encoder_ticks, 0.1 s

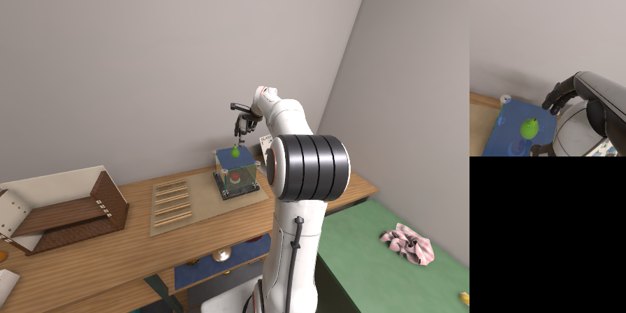R joints 22 12 86 6 53 -26, 705 -158 378, 9 20 -98, 96 -26 4, 72, tips 22 20 177, 34 113 178, 9 113 178, -14 58 92, -31 56 83. Torso joints 588. Base. Camera 25 125 791, 76 -28 -59, -35 -94 0
2296,2181,3022,2115,2653,1754,72,22,20,177,34,113,178,9,113,178,-14,58,92,-31,56,83,588,0,0,2048

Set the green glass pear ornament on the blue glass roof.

2317,2112,3087,2124,2673,1724,72,22,19,177,34,113,178,9,113,178,-14,57,94,-30,56,84,588,0,0,2048
